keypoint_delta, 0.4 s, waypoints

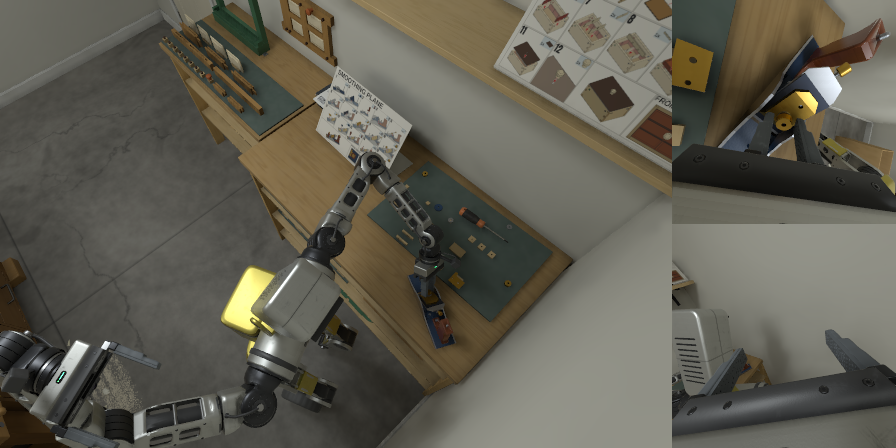R -367 638 31, 92 24 -31, -30 -7 -95, 110. L 219 1262 400, 1 83 -56, -66 -42 -62, 29. Base. Camera 1321, -6 88 46, 100 7 0

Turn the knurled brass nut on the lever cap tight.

R500500500 L507513517519462464454489474 B500500500
